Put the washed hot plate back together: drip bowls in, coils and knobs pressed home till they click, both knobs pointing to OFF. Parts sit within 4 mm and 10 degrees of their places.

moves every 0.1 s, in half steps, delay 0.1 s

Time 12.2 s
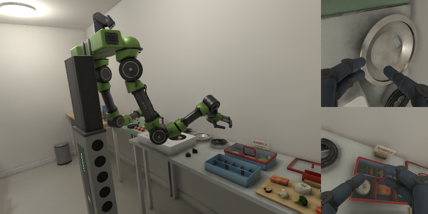C511 R596600528572565527563456436029t500476645i512522646m488523646e488590492 L490631682547587518581450531029t500524645i512477647m488477647e404591593

R444576655559558575500
R442574656555558578500
R442568656553560578500
R442562654549560578500
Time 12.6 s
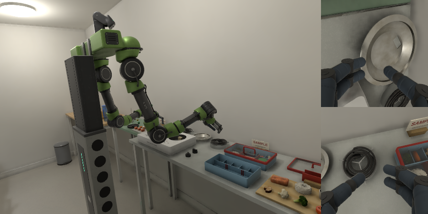C511 R587613553550581530546504411029t500476645i512523646m488523646e487590496 L490631682547587518581450531029t500524645i512477647m488477647e404591593

R442556649546558574500
R445550642542556569500
R452544630538552562500
R458540616534546555500
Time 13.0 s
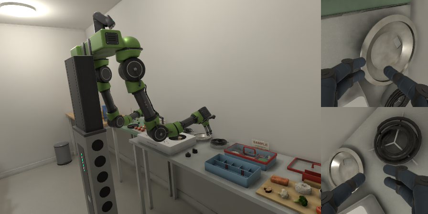C511 R577622577526589538508537408029t500476645i512523646m488523646e487589501 L490631682547587518581450531029t500524645i512477647m488477647e404591593

R469542590527538542500
R479542564521528529500
R488534537513518517500
R492518517
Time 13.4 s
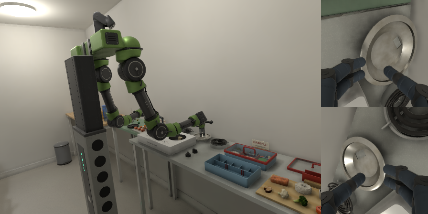C511 R571630592513587547479549416029t500476645i512523646m488523646e487589505 L490631682547587518581450531029t500524645i512477647m488477647e404591593

hold
hold
hold
hold
hold
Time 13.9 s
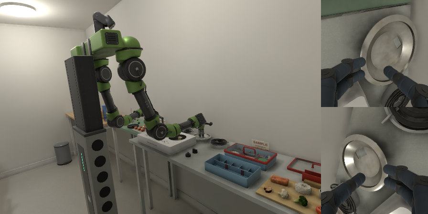C511 R571631593513587548477550417029t500476645i512523646m488523646e486589505 L490631682547587517581450531029t500524645i512477647m488477647e404591593

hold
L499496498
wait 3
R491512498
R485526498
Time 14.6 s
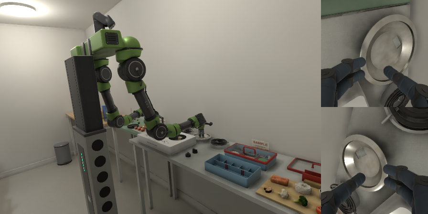C511 R571631593513587548477550417029t500476645i512523646m488523646e486589505 L490630682547587517581450531029t500524645i512477647m488477647e404591593

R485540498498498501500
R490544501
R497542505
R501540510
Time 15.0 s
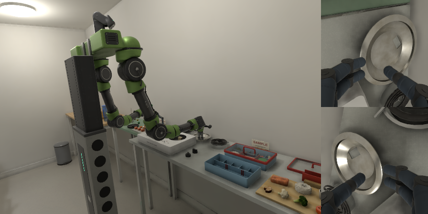C511 R569637593513587548477549416029t500476645i512523646m488523646e486589505 L490630682547587518581450531029t500524645i512477647m488477647e404591593

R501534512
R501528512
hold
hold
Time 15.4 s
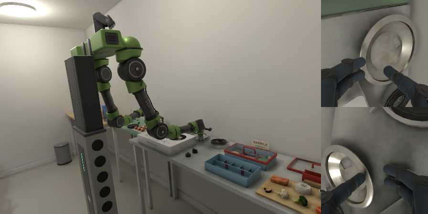C511 R570643595513587548477549416029t500476645i512523646m488523646e487588506 L490630682547587518581450531029t500524645i512477647m488477647e404591593

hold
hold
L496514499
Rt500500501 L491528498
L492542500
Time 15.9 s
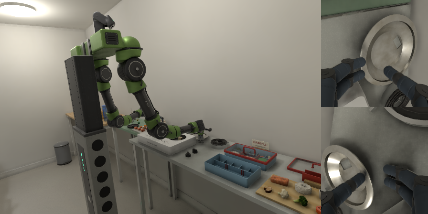C511 R570643595513587548477549416029t500476645i512523646m488523646e488588506 L490631682547587517581450531029t500524645i512477647m488477647e404591593

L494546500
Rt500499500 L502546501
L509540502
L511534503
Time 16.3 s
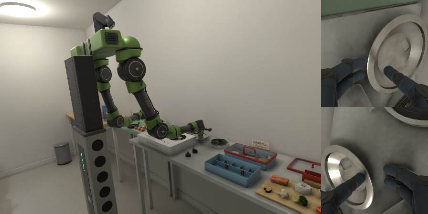C511 R570643595513587548477549416030t500476646i512523646m488523646e488588506 L489639682547587517581450531029t500524645i512477647m488477647e403591593

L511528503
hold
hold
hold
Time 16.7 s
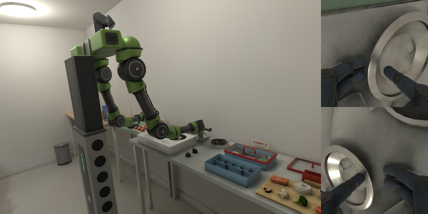C511 R570643595513587548477549416030t500475646i512523646m488523646e488588506 L491643683547587517581450531029t500524645i512477647m488477647e405591595

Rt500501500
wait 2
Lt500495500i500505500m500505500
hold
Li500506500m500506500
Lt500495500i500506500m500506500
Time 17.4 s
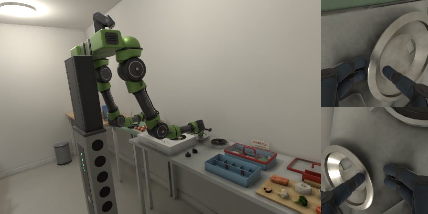C511 R570643595513587548477549416030t500476646i512523646m488523646e488588506 L491643683547587518581450531023t500521645i512480647m488480647e405591595

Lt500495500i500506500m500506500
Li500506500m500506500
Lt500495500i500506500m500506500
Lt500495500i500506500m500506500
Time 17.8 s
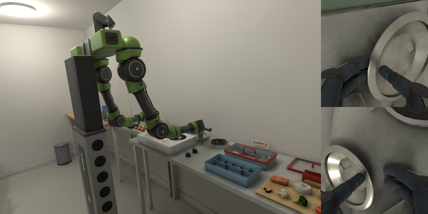C511 R570643595513587548477549416030t500476646i512523646m488523646e488588506 L491643683547587518581450531010t500515645i512488647m488488647e405591595

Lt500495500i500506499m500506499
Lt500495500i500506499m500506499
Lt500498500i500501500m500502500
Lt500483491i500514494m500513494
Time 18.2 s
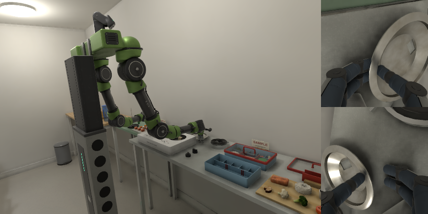C511 R570643595513587548477549416030t500476646i512523646m488523646e488588506 L491643683547587517581450531001t500511646i512492647m488492647e405591595

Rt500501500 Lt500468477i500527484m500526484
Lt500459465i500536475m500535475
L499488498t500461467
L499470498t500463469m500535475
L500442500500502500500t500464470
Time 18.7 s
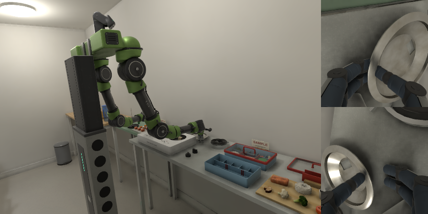C511 R570643595513587548477549416030t500476646i512523646m488523646e488588506 L491643683547587517581450531000t500506643i512493646m488494646e405591595

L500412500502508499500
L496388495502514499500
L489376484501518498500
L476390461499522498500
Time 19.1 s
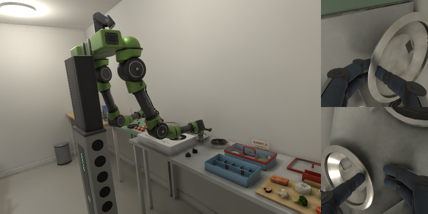C511 R570643595513587548477549416030t500476646i512523646m488523646e488588506 L491632683547587516582450528000t500506643i512494646m488494646e405591595

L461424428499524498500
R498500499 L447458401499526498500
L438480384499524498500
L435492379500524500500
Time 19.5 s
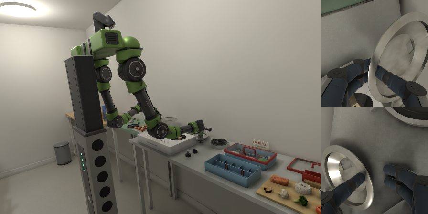C511 R570643595513587548477549416030t500476646i512523646m488523646e488588506 L485618672549586510585450516000t500506643i512494646m488494646e399593587

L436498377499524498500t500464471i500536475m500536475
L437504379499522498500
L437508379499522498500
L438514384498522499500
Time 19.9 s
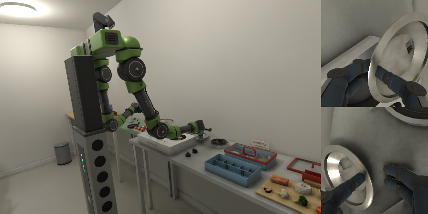C511 R570643595513587548477549416030t500476646i512523646m488523646e488588506 L476617655550586504586449507000t500506643i512494646m488494646e393594576

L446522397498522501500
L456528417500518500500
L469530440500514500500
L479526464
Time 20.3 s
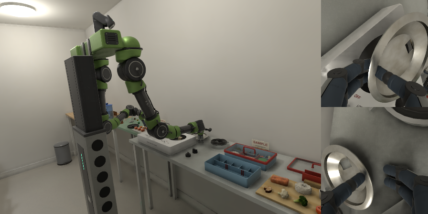C511 R570643595513587548477549416030t500476646i512523646m488523646e488588506 L468620638551586498586449497000t500506643i512494646m488494646e386593563

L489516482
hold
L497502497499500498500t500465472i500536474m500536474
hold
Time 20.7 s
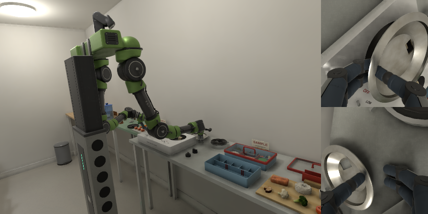C511 R570643595513587548477549416030t500476646i512523646m488523646e488588506 L465624634550586497586450494000t500506643i512494646m488494646e385592559

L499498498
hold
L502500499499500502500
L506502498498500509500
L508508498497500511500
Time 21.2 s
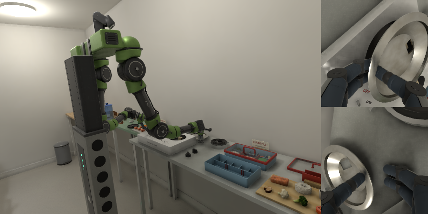C511 R570643595513587548477549416030t500476646i512523646m488523646e488588506 L465624634550586496586450495000t500506643i512494646m488494646e385592560

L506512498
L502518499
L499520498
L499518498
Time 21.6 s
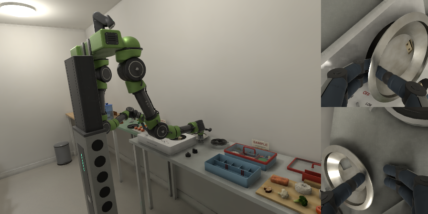C511 R570643595513587548477549416030t500476646i512523646m488523646e488588506 L466626634546589495589454495000t500506643i512494646m488494646e385592561

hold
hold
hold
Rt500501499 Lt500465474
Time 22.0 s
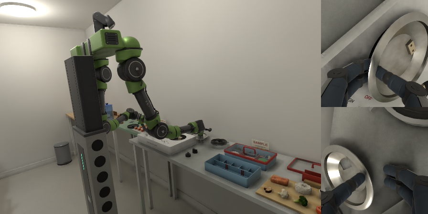C511 R570643595513587548477549416030t500476646i512523646m488523646e488588506 L466629634546589495589454495000t500506643i512494646m488494646e385592561

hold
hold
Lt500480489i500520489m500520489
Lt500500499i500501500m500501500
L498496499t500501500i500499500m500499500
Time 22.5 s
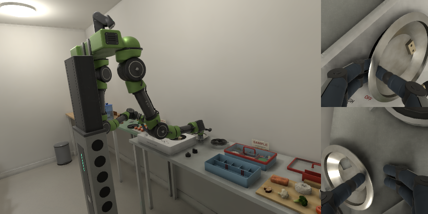C511 R570643595513587548477549416029t500476645i512523646m488523646e488588506 L466629634546589495589454495000t500506643i512494646m488494646e385592561

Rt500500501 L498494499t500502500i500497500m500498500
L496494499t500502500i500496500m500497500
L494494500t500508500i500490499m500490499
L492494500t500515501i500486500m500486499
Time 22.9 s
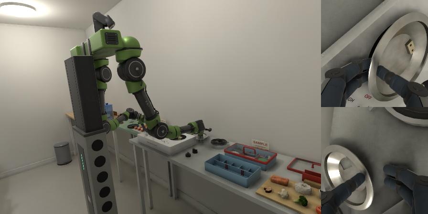C511 R570643595513587548477549416030t500476645i512523646m488523646e488588506 L466628634546589495588454495002t500510644i512491647m488491647e385592561

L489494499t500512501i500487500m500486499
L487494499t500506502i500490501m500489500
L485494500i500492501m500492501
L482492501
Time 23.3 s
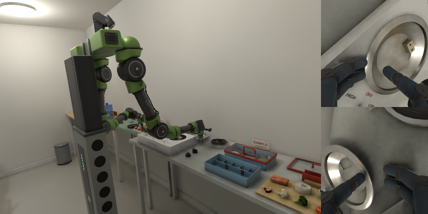C511 R570643595513587548477549416030t500476646i512523646m488523646e488588506 L465627634546589495588454495027t500523645i512479646m488478645e385592560

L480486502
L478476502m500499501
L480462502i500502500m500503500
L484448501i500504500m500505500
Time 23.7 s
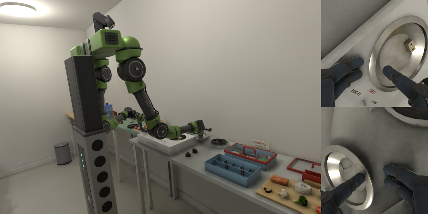C511 R570643595513587548477549416030t500476646i512523646m488523646e488588506 L462625634546589495588454495032t500522646i512474647m488473647e385592559

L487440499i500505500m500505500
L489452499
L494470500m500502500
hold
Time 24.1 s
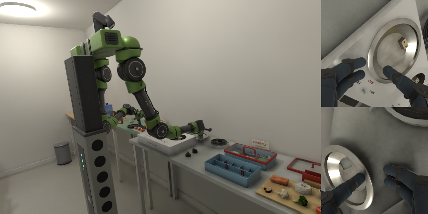C511 R570643595513587548477549416030t500476646i512523646m488523646e488588506 L460617634546589495588454495027t500522646i512478647m488478647e386592559

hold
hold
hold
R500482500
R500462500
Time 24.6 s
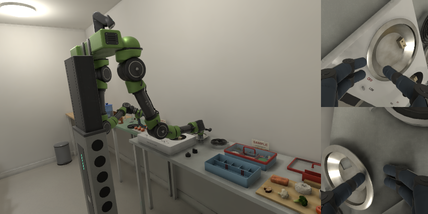C511 R570643595513587548477549416030t500476646i512523646m488523646e488588506 L460615634546589495588454495026t500522646i512479647m488479647e386592560

R498446501501492498500
R497442503501482498500
R494454510501470498500
R492474517502464499500
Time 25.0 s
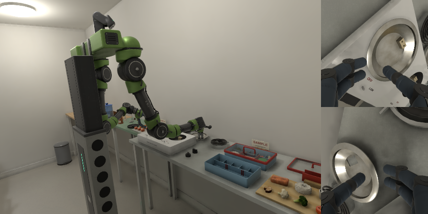C511 R570636595512587548481550415029t500476646i512523646m488523646e488588506 L460616634546589495588454495026t500522646i512479647m488479647e386592560

R492502517500472500500
R495526512
R496540509
R497544511
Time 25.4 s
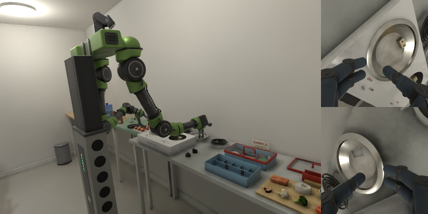C511 R569636598504587550494550414029t500476646i512523646m488523646e493586509 L460616634546589495588454495026t500522646i512479647m488479647e386592560

R497540513
R497534513
hold
R499510504
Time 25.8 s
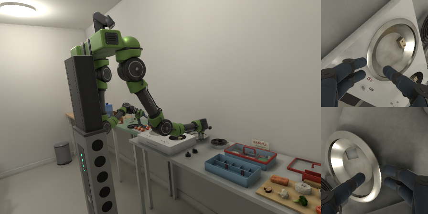C511 R569642600504587550495550414029t500476646i512523646m488523646e494585510 L460615634546589495588454495026t500522646i512479647m488479647e386592560

hold
hold
hold
Rt500505500i500496500m500496500 Lt500504500i500496500m500496500
Lt500512500i500488500m500488500
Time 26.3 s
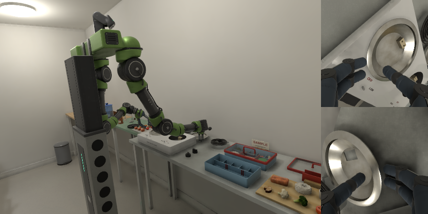C511 R569643600504587550495550414029t500476646i512523646m488523646e495585511 L460616634546589495588454495026t500522646i512479647m488479647e386592560

Rt500506500i500495500m500495500 Lt500514500i500486500m500486500
Rt500506500i500495500m500495500
Rt500506500i500496500m500496500
Rt500506500i500495500m500495500
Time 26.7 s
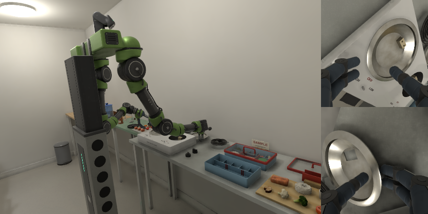C511 R569643600504587550495550414018t500482646i512518646m488518646e495585511 L460616634546589495588454495051t500535646i512467647m488466647e386592560

Rt500506500i500495500m500495500
Rt500506500m500495500
Rt500506500i500495500m500495500
Rt500505500i500495500m500495500
